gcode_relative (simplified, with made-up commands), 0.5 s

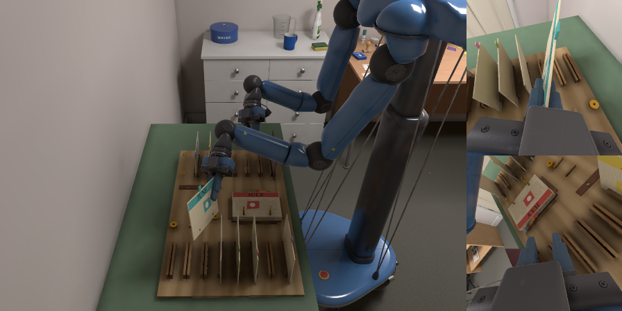R 439 16 155, 6 75 -66, 80 -43 -42, 26. L 578 328 172, 21 83 -51, 91 -35 -21, 6. Base. Camera 524 1143 973, -1 -79 -62, -100 2 0

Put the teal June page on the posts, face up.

T1 G91 G1 X89.1 Y-105.7 Z-35.7 A-13.7 B-11.0 C20.4 S26.5
T2 G91 G1 X-99.6 Y-67.4 Z-1.9 A20.9 B26.8 C-24.7 S0.5
